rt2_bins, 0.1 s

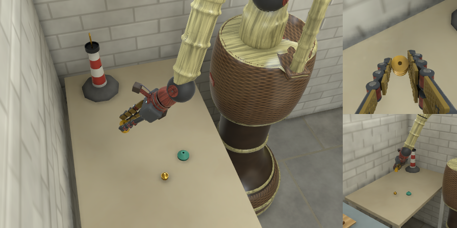R 572 225 172, 60 -28 -75, -41 -91 0, 28. Camera 575 983 1086, -13 -64 -76, -98 20 1

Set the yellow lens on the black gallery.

0 131 112 137 127 128 124 253
